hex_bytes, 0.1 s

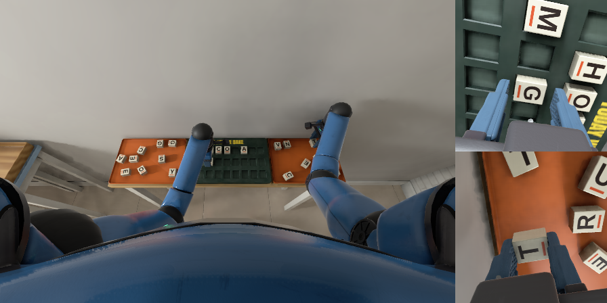R 437 759 459, 0 100 0, 16 0 -99, 37. L -93 767 366, 0 100 0, 0 0 100, 50. Base. Head 0 62. Camera 821, 0 88 47, 100 0 0

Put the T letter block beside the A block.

75B7FB7EB800800800B508E08007F37FF80081E775800800800800800
